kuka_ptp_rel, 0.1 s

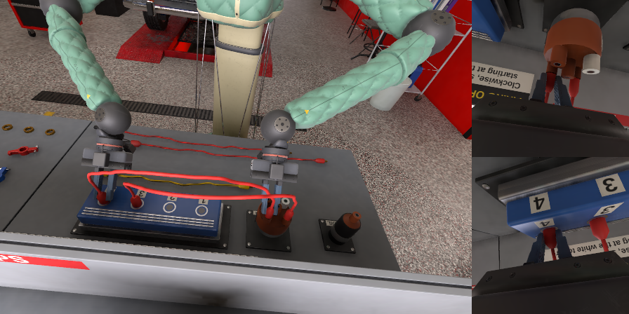R joints 61 29 -86 82 21 -46 65, 966 -67 94, 73 16 -67, -22 98 0, 22. L joints 67 53 -94 98 19 -56 88, 891 364 146, 73 17 -66, -22 97 0, 16. Torso joints 885. Base. Camera 1222 322 642, -68 -13 -72, -28 96 10

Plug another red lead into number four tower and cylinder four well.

R: GRIP(31.9)
L: GRIP(31.4)
